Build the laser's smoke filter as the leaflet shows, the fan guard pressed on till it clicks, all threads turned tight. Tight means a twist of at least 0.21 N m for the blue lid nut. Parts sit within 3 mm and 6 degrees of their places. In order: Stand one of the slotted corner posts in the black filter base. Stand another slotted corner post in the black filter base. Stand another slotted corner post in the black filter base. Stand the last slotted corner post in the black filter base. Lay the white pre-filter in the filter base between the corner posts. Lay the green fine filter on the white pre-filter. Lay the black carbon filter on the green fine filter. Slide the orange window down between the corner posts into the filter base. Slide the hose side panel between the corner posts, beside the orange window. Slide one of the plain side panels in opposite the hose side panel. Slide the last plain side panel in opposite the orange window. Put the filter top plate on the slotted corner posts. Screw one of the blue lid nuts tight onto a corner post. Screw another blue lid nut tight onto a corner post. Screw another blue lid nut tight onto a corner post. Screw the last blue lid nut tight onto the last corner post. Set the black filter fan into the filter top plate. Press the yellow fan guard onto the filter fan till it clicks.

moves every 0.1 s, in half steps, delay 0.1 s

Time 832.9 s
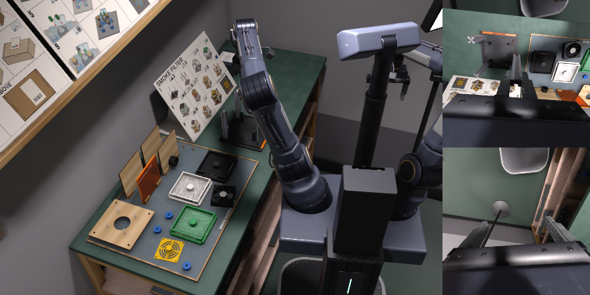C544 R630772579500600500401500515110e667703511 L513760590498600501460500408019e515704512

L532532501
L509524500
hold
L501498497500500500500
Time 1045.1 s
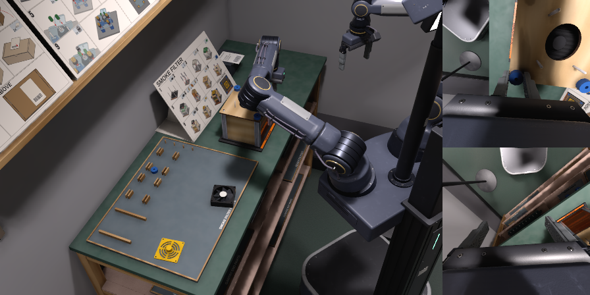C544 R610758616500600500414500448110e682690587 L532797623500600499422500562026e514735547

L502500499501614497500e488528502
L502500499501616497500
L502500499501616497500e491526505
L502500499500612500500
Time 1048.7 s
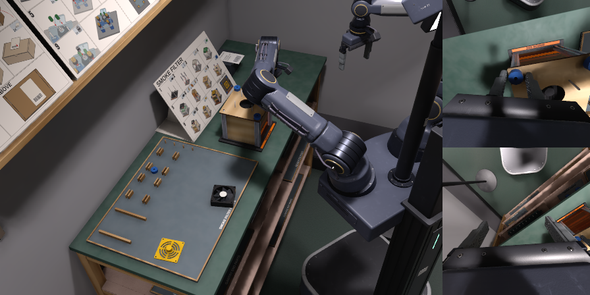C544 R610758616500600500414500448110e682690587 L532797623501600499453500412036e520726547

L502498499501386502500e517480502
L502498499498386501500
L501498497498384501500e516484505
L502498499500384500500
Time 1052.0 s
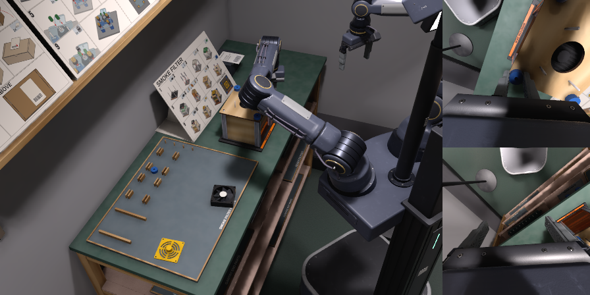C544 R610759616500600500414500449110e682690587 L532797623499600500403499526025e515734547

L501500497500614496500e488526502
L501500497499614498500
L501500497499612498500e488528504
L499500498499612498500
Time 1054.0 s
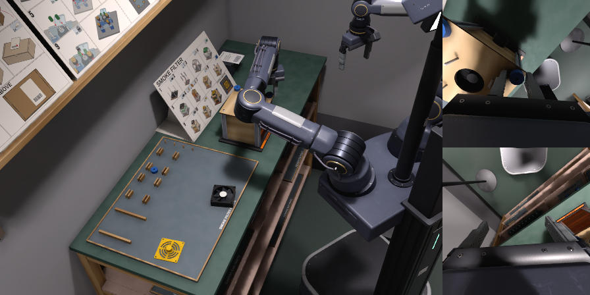C544 R610758616500600500414500449110e682690587 L532797623500600499597500522036e510747548

L502498499500394500500
L501500497500392500500e504488498
L501498497500394500500
L502498499498392501500e504488500
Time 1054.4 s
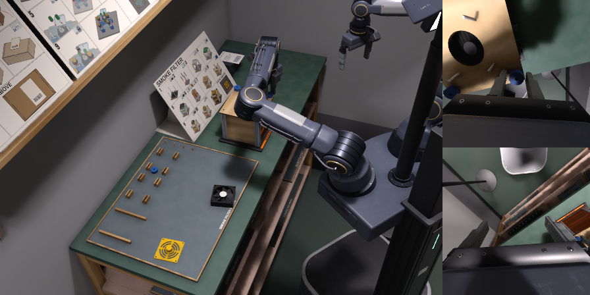C544 R610759616500600500414500449110e682690587 L532797623501600500545500589036e511744547

L502498499498392501500
L502500499498392501500
L501498497501390502500e506482499
L502498499501392502500
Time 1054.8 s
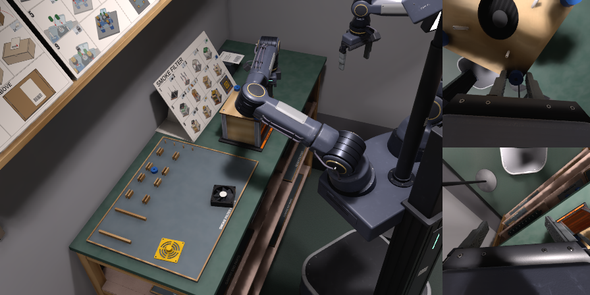C544 R610758616500600500414500449110e682690587 L532797623501600500479501598036e512740547

L501498497500392500500
L502498499500390500500e508484502
L502498499498392501500
L502498499498392501500
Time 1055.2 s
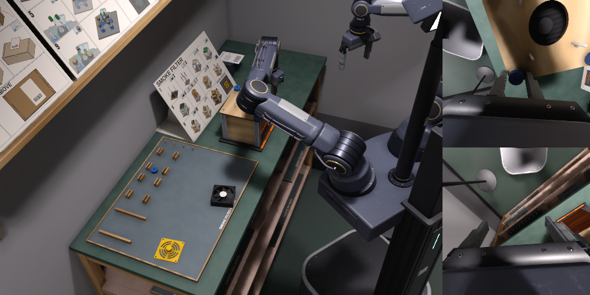C544 R610758616500600500414500449110e682690587 L532797623500600499411501545036e514736547

L501498497500390500500e509482500
L501498497500394500500
L501500497500390500500
L502498499500390500500e512480501
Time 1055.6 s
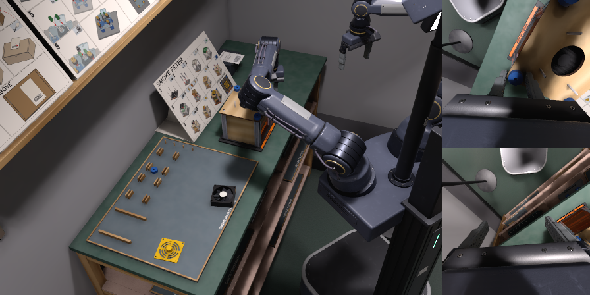C544 R610758616500600500414500449110e682690587 L532798623501600500402500479036e516731546

L504498498500392500500
L502498499500394500500e511484503
L501498497498394501500
L501498497498392501500
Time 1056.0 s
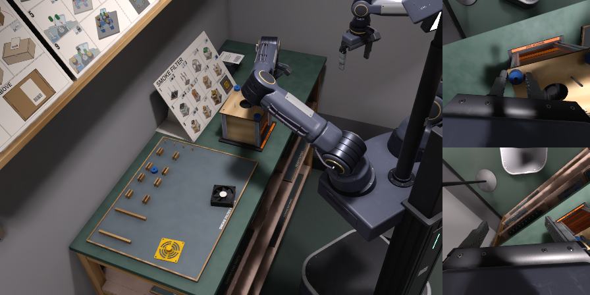C544 R610758616500600500414500449110e682690587 L532798623501600499455499411036e519727547

L502498499500392500500e514482501
L502498499500400500500
L501500497500436500500
L502498499
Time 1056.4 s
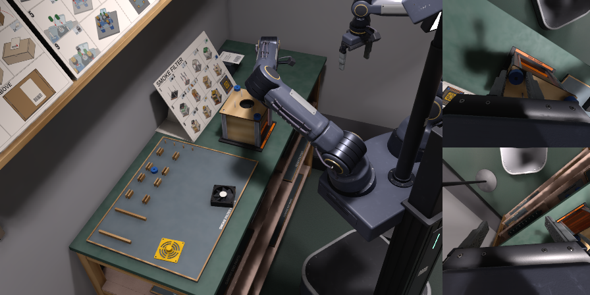C544 R610758616500600500414500449110e682690587 L532798623501600499510499400036e522723547

hold
L502498499500500500464
hold
hold
L501498497
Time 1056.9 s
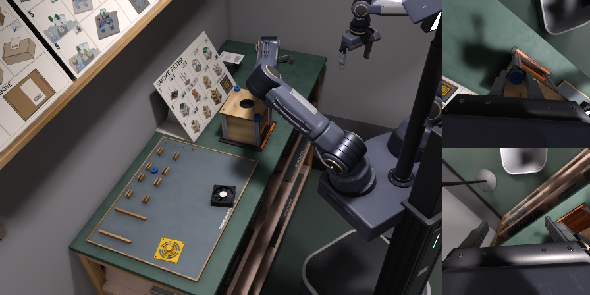C544 R610758616500600500414500449110e682690587 L532797623501600499511499401026e522723547

hold
hold
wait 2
L501498497500542500500e491512500
L501498497500586500500
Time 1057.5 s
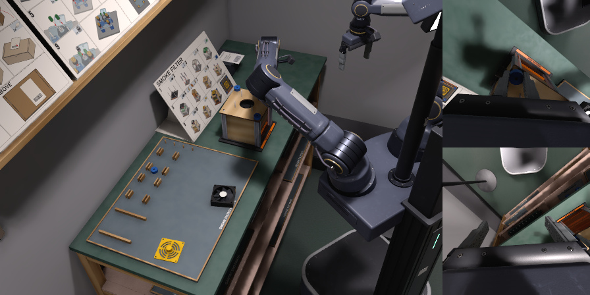C544 R610758616500600500414500449110e682690587 L532797623501600499508499400025e521724547

L501498497502604499500e483524502
L501498497502604499500
L501498497502604499500
L501498497502604499500e484524500
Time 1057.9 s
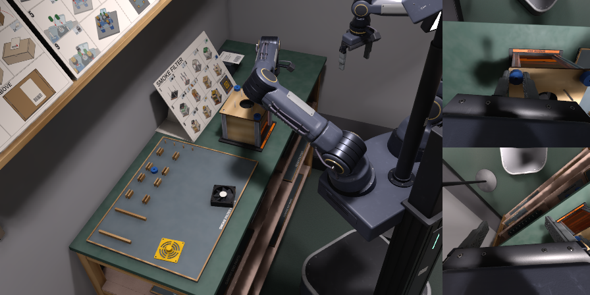C544 R610758616500600500414500449110e682690587 L532798623500600499439499421025e519728547

L501498497502606499500
L501498497501604497500
L501498497501604497500e486524499
L501498497501604497500
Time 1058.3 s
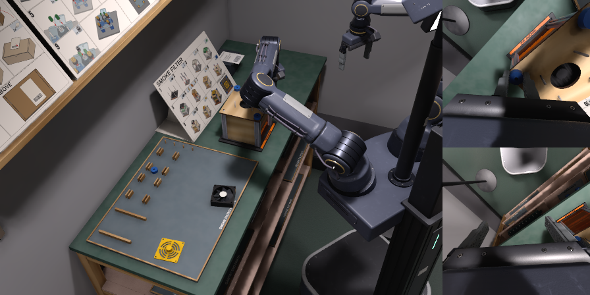C544 R610758616500600500414500449110e682690587 L532798623500600499401499484025e516732547

L501498497501606497500e487526500
L501498497501604497500
L501498497501606497500e488528502
L501498497501604497500
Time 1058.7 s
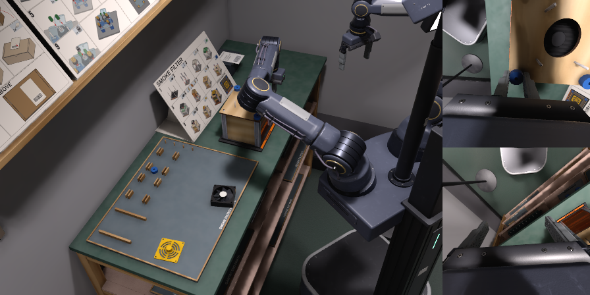C544 R610759616500600500414500449110e682690587 L532798623499600500418500557025e514737547

L501498497501606497500
L499498498499602498500e493522504
L499498498499586498500
L499498498499568498500
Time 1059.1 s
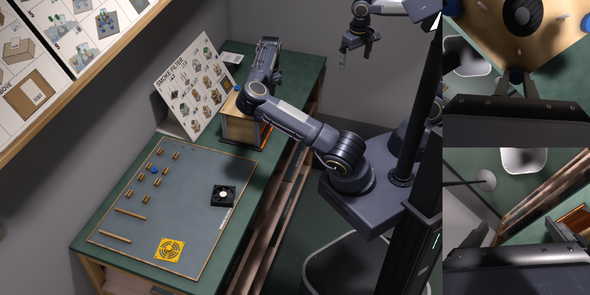C544 R610759616500600500414500449110e682690587 L532798623500600500478500598025e512740547

L499498498499558498500
L499498498499558498500e496514505
L499498498499556498500
L499498498499556498500
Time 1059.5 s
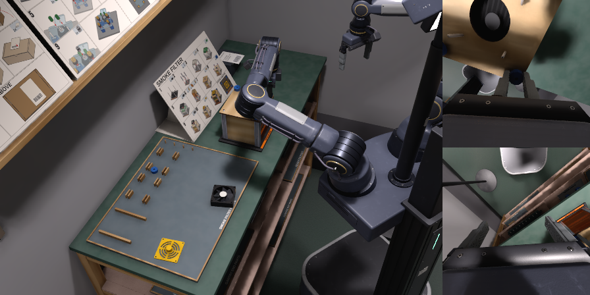C544 R610758616500600500414500448110e682690587 L532798623500600500522500598025e511742547

L499498498499556498500
L499498498499556498500e497514504
L499498498499556498500
L499498498500556500500
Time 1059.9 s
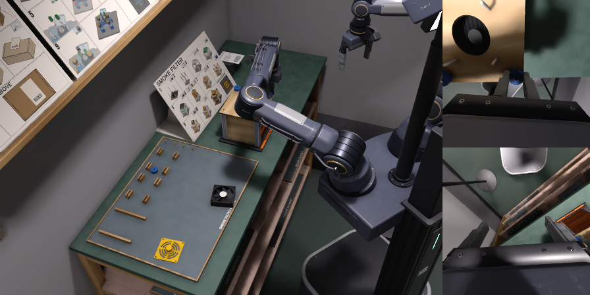C544 R610759616500600500414500449110e682690587 L532798623500600500558500581025e511744548

L501498497500490500500e500500500
hold
hold
hold
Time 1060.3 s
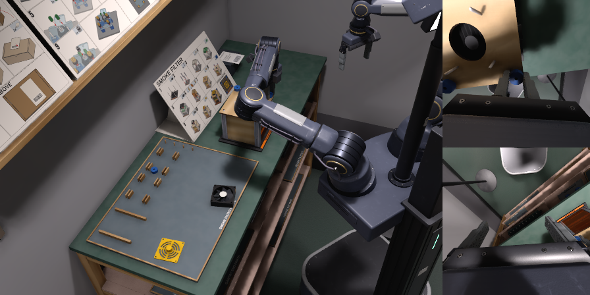C544 R610758616500600500414500449110e682690587 L532798623501600500560500580025e511744548

hold
L501498497500506500500
L501498497500514500500
L501498497500514500500
hold
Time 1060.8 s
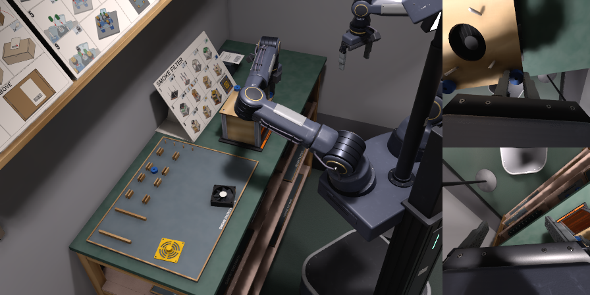C544 R610758616500600500414500449110e682690587 L532798623501600500564500577025e511744547

hold
L501498497500500500500
hold
hold
hold
L501498497500500500511
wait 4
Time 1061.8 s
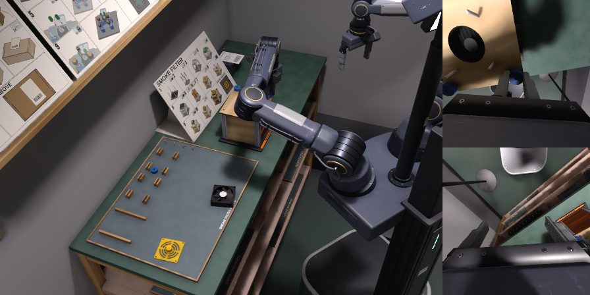C544 R610758616500600500414500449110e682690587 L532798623501600500564500577036e511744547

hold
hold
L502486499500502500500
L502470499
L502454499
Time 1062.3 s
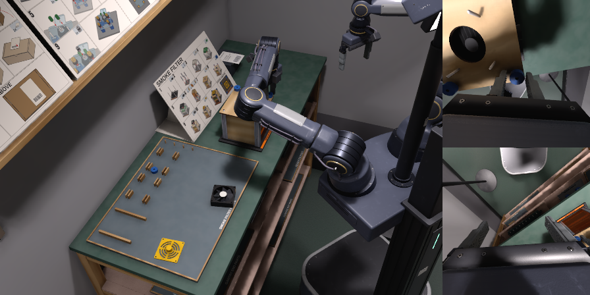C544 R610758616500600500414500448110e682690587 L532796623501600500565500576036e511743547

L504444498
L502448499
L502458499e507488505
L502478499
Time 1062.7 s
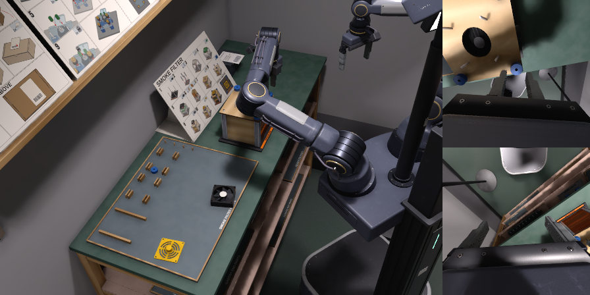C544 R610758616500600500414500449110e682690587 L532786623501600500565500576036e513738548

L502492499
hold
hold
hold
B505502508
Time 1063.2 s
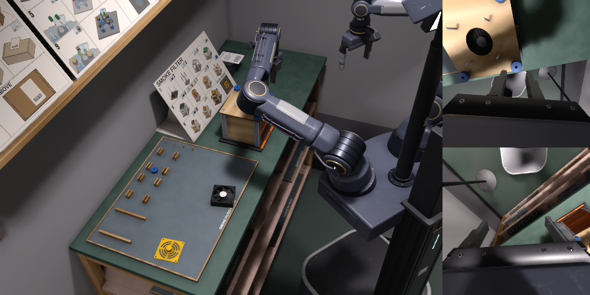C544 R610758616500600500414500449110e682690587 L532784623501600500565500576036e513738548

B515506524
L497500499 B526510541
B535514555
B539516563
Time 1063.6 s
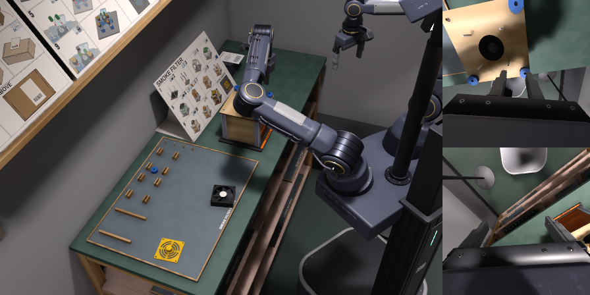C544 R592759619500600500420500440110e667690598 L514784618500600500557500582036e503738541

B538516562
B532514553
B523510539
B512505520
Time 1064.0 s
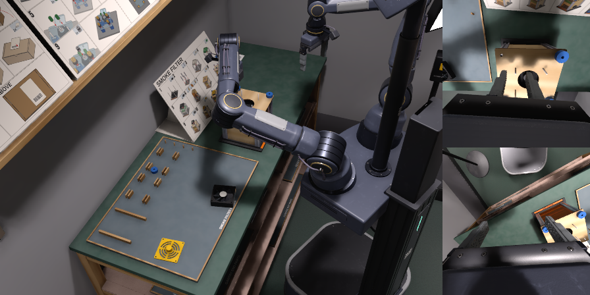C544 R567759620500600500430500429110e643690610 L490784607501600500544500590036e490738529

hold
hold
hold
hold
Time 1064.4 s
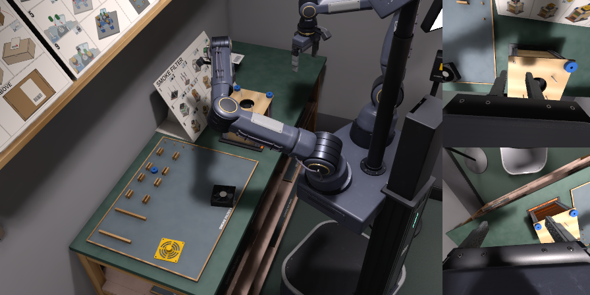C544 R565758619500600500431500428110e642690611 L488784605501600500542500591036e490738528

hold
hold
hold
L497488495500494500500
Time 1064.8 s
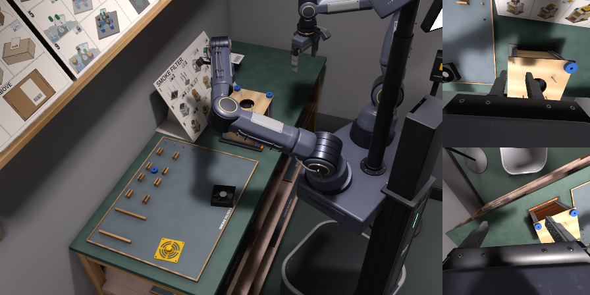C544 R564758620500600500431500428110e642690611 L488784606501600500542500591036e490738528

L488482490500486500500
L478490484500476500500
L471506479500470500500
L467516477500464500500
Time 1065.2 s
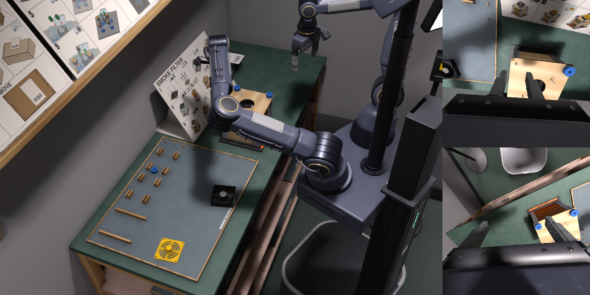C544 R565758620500600500431500428110e642690611 L484782604501600500531500595036e490737526

L467520477500464500500
L467520477500464500500e492512481
L467518477501464502500
L468518478501464502500
